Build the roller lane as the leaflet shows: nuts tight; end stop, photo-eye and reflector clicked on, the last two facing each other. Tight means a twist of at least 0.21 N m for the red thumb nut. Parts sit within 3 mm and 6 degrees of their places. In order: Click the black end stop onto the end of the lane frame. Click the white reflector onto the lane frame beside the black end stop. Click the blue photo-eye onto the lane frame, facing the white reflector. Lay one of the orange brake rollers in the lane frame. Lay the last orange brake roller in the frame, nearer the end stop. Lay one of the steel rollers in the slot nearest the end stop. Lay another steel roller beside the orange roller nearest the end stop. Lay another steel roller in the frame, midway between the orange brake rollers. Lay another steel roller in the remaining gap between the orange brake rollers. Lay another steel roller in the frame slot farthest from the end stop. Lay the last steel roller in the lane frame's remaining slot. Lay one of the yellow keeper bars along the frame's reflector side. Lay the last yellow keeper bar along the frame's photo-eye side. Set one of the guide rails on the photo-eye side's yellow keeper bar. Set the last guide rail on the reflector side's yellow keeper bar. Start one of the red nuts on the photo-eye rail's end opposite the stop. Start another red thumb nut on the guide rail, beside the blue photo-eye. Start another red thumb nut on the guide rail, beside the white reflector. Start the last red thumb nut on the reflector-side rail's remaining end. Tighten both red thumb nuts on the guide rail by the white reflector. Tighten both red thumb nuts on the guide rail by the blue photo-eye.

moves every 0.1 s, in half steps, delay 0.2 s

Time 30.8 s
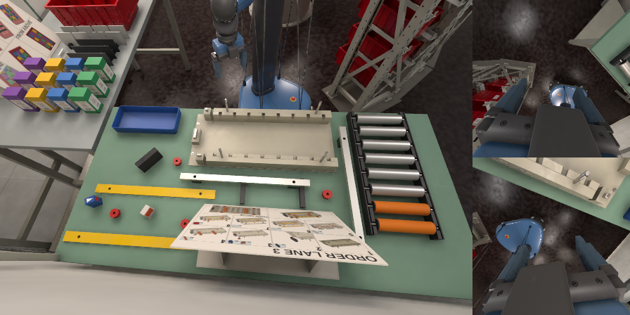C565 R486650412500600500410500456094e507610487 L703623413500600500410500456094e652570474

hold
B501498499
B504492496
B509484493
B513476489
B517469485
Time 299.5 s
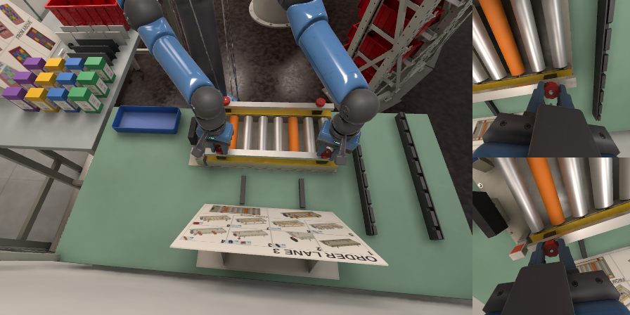C565 R477656330500600500590500457029e434584396 L561657323500600500580500440029e532575394

R500500500500600500500 L503500500500600500500
R499500499500600500500 L503500500500600500500
R500500500500600500500 L503500500500600500500
R500500500499602501500 L503500497500600500500
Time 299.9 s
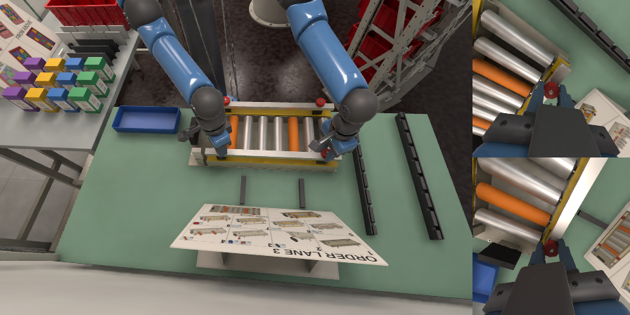C565 R477656330500600500535500406029e434584396 L560657324500600500515500401029e532575394

R500500500500600500500 L503500497500600500500
R500500500500600500500 L503500497500600500500
R500500500499600501500 L503500497500600500500
R500500500499600501500 L503500497500600500500
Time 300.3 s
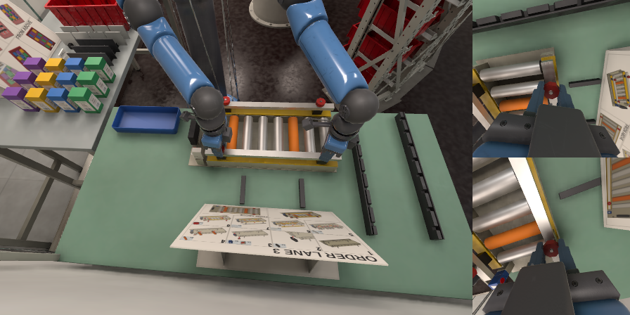C565 R477657330500600500459500409029e434584396 L561657324500600500442500419029e532575394

R500500500500600500500 L503500497500600500500
R500500500499600501500 L502500496500600500500
R500500500499600501500 L502500496499600499500
R500500500500600500500 L502500496497602500500
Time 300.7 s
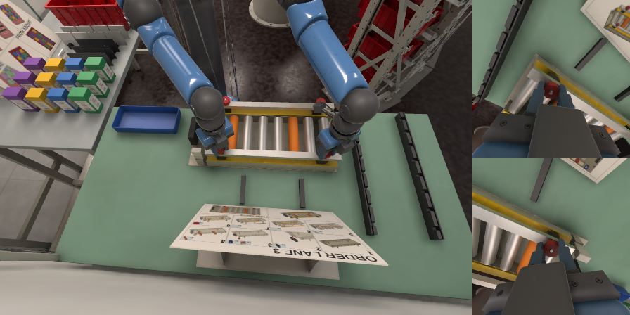C565 R477657330500600500407500463029e434584396 L561657324500600500402500482029e532575394

R500500500500600500500 L502500496500602500500
R500500500500600500500 L500500494500600500500
R500500500500600500500 L499500496499600501500
R500500500500600500500 L499500496499600501500
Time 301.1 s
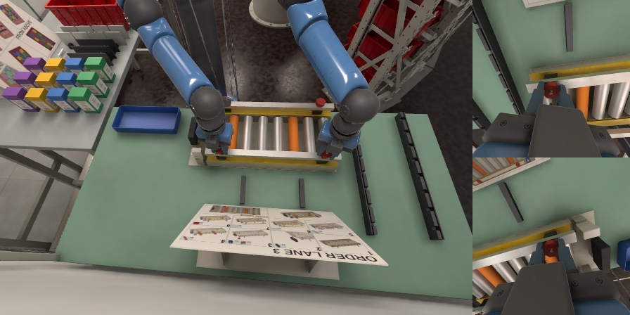C565 R477657330500600500408501539029e433584396 L561657324500600500417500557029e532575394

R500500500500600500500 L499500496499600501500
R500500500500600500500 L499500496499600501500
R500500500500600500500 L497500497500600500500
R500500500500600500500 L497500497500600500500
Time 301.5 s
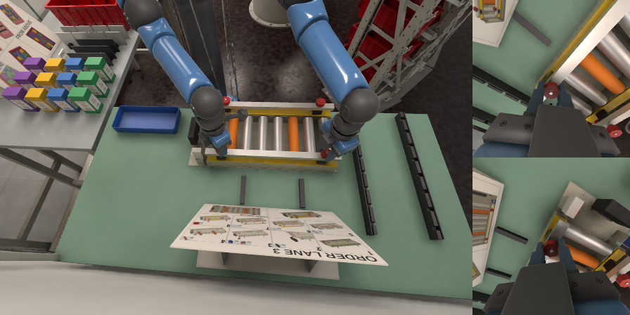C565 R477657330500600500461500592029e433584396 L561657324500600500480500598029e532575394

R500500500500602500500 L499500499500600500500
R500500500500598500500 L499500499500598500500
R500500500500582500500 L499500499500584500500
R500500500500564500500 L499500499500564500500
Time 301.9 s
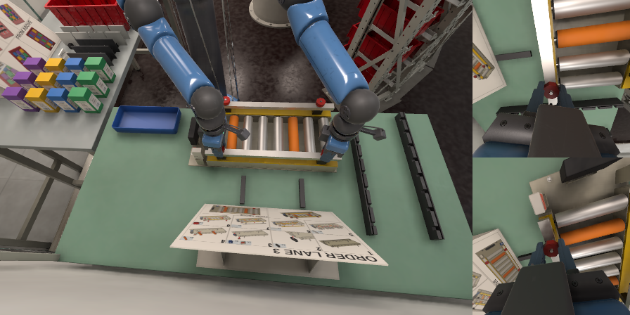C565 R477657330500600500543500590029e433584396 L561657323500600500560500580029e532575394

R500500500500536500500 L499500499500536500500
hold
R500500500500502500500
hold
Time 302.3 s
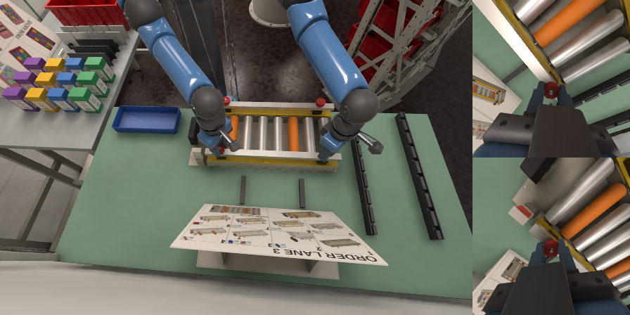C565 R477657330500600500562500578029e434584396 L561657323500600500577500564029e532574394

hold
R500500500500500500514 L500500500500500500515
R500500500500500500512 L500500500500500500512
hold
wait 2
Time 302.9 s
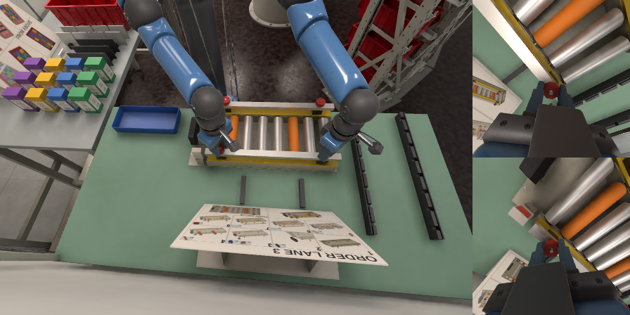C565 R477657330500600500563500578029e434584396 L561657323500600500577500564042e532574394

hold
R500500500500494500500 L499498501500494500500
R500500500500472500500 L499500501500472500500
R500498500500446500500 L499500501500446500500
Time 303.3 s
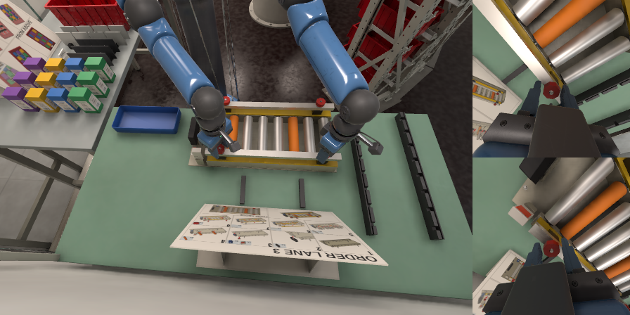C565 R477657330500600500562500578041e434584396 L561657323500600500576500565041e532575394

R500498500500418500500 L500498500500418500500
R499500501500400500500 L500500500500400500500
R499500501500394500500 L500500500500394500500
R500500500500394500500 L500498500500392500500
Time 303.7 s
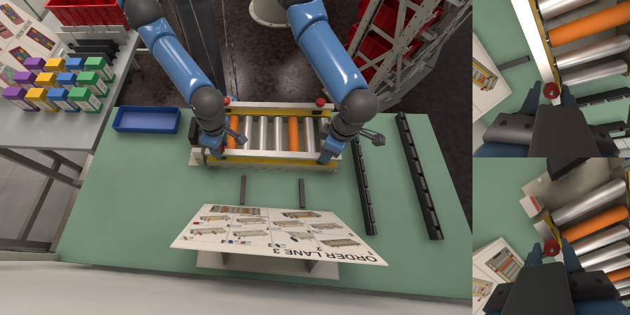C565 R477657330500600500517500599041e434584396 L561657323500600500536500593041e532574394

R500498500500392500500 L500498500500392500500
R500498500500392500500 L500500500500392500500
R500500500501392501500 L500500500500394500500
R500500500501392501500 L500498500500394500500
